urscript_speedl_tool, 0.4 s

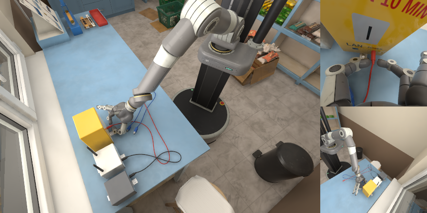R -270 778 383, -67 70 -24, -52 -21 83, 16, tips 0 -21 158, 30 124 158, 0 19 160, -30 124 157. Camera 1561, 0 84 55, 100 0 0

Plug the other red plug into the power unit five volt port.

speedl(in_tool([-0.004, 0.000, -0.017, 0.00, 0.00, 0.00]), a=5)
rq_move(220)
set_thumb([0.000, -0.008, 0.000])
set_index([0.000, 0.000, 0.000])
set_middle([0.000, 0.007, 0.000])
set_ring([0.000, 0.000, -0.001])
